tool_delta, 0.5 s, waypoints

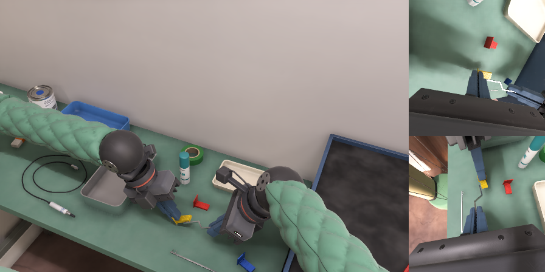R 26 752 528, -55 82 18, 31 0 95, 3. L -65 779 587, 47 88 -8, 84 -47 -27, 1. Camera 1619, 0 68 74, 100 -1 0

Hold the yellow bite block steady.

R501497500498500500497 L495500500500498501499
